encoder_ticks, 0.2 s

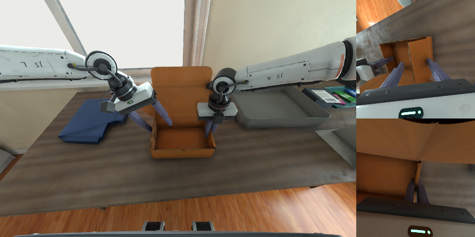R joints 112 27 -126 100 -73 63 -119, 459 -135 843, 1 0 -100, 3 -100 0, 9. L joints 113 41 -115 107 -62 54 -123, 445 74 922, 2 -42 -90, -3 90 -43, 80. Torso joints 309. Base. Head 0 47. Camera 149 0 1277, 68 0 -73, 0 -100 0
3327,2353,619,3184,1219,2767,695,9,3333,2512,742,3265,1339,2667,647,80,309,0,0,2048,2047,2582

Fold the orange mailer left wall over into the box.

3321,2353,619,3181,1221,2764,691,0,3334,2509,745,3262,1342,2668,647,80,308,0,0,2048,2046,2581
